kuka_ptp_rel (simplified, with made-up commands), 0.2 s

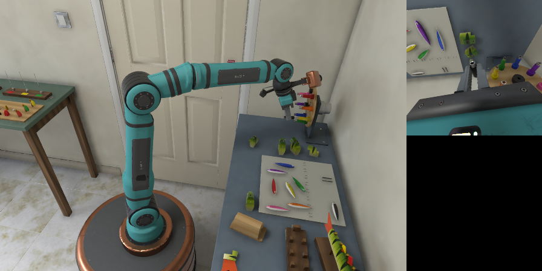R joints -33 2 93 -8 67 25, 655 351 194, 32 5 -95, -18 98 -1, 13. Base. Camera 518 -733 875, -18 77 -61, 97 22 0

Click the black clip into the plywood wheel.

PTP_REL {A1 -4.01, A2 3.82, A3 -6.29, A4 -2.08, A5 3.11, A6 5.98}
GRIP(0.2)
